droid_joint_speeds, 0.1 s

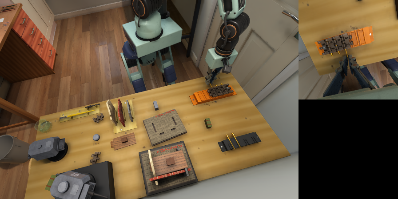R joints -25 26 -2 125 3 30 32, 386 157 48, -1 1 -100, -20 -98 -1, 7. Torso joints 350. Base. Camera 677 -258 619, -49 15 -86, 42 90 -8

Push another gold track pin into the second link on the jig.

[0.03, 0.06, -0.03, -0.13, -0.03, 0.04, -0.03, 1.00, 0.000, 0.000, 0.000, 0.00]
